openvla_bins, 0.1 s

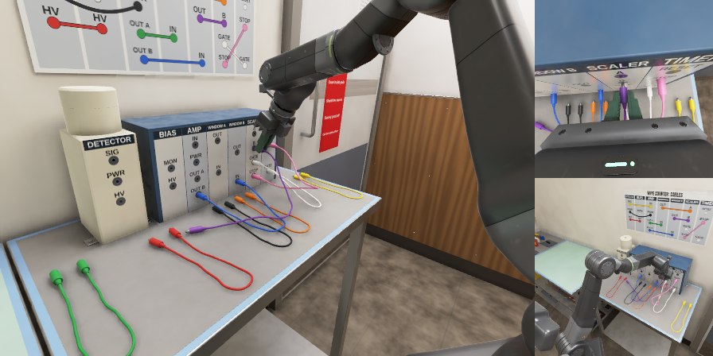R -17 -90 808, -41 67 62, 66 -25 71, 12. Base. Camera 345, 3 -93 -36

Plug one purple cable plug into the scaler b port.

125 127 130 128 127 129 0 128 128 128
